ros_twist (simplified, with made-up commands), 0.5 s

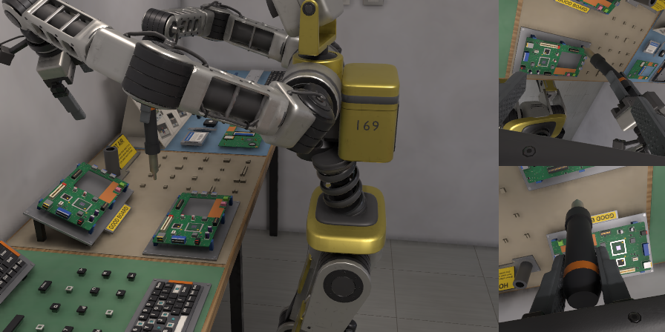R 424 -22 1124, 21 0 -98, -1 100 0, 29. L 475 180 1243, -9 -54 -83, 16 -83 53, 110. Base. Camera -37 1197 1569, 17 -90 -41, -98 -18 -2

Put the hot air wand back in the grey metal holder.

right_twist: {linear: {x: 0.195, y: -0.206, z: 0.000}, angular: {x: 0.00, y: 0.00, z: 0.00}}
right_gripper: {position: 0.000}
left_twist: {linear: {x: 0.000, y: 0.000, z: 0.000}, angular: {x: 0.00, y: 0.00, z: 0.00}}
left_gripper: {position: 0.110}
cmd_vel: {linear: {x: 0.000, y: 0.000}, angular: {z: 0.000}}
